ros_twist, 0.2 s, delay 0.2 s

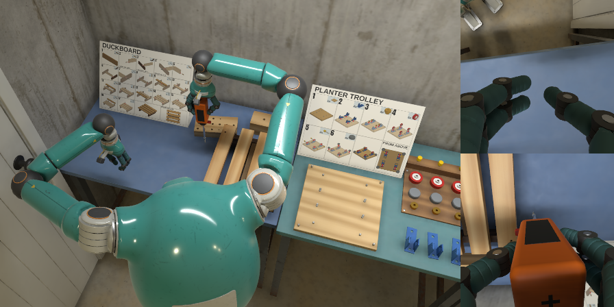R 469 -139 281, 0 6 -100, 44 90 6, 35, tips 0 -23 143, 12 29 147, -12 29 147. L 421 201 132, 2 0 -100, 66 76 1, 13, tips 0 15 146, 12 -14 147, -12 -14 147. Base. Camera -590 17 1483, 57 -14 -81, -24 -97 -1

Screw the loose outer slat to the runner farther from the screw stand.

right_twist: {linear: {x: -0.237, y: 0.050, z: 0.034}, angular: {x: -0.02, y: 0.00, z: 0.82}}
right_gripper: {position: 0.020}
right_thumb: {thumb_x: 0.000, thumb_y: 0.000, thumb_z: 0.000}
right_index: {index_x: 0.000, index_y: 0.000, index_z: 0.000}
right_middle: {middle_x: 0.000, middle_y: 0.000, middle_z: 0.000}
left_twist: {linear: {x: 0.000, y: 0.000, z: 0.000}, angular: {x: 0.00, y: 0.00, z: 0.00}}
left_gripper: {position: 0.013}
left_thumb: {thumb_x: 0.000, thumb_y: 0.000, thumb_z: 0.000}
left_index: {index_x: 0.000, index_y: 0.000, index_z: 0.000}
left_middle: {middle_x: 0.000, middle_y: 0.000, middle_z: 0.000}
cmd_vel: {linear: {x: 0.000, y: 0.000}, angular: {z: 0.00}}
